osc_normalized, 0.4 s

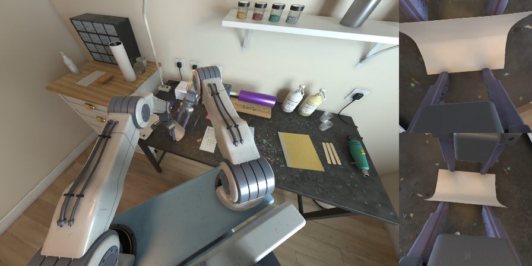R 786 -168 817, -16 47 -87, 95 32 0, 48. L 759 -87 773, 0 0 -100, -95 -32 0, 48. Camera 227 -32 1475, 54 -26 -80, -44 -90 0

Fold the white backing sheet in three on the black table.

[-0.074, 0.209, -0.043, 0.000, 0.000, 0.000, -0.21, 0.000, 0.001, 0.000, 0.000, 0.000, 0.000, -0.20]
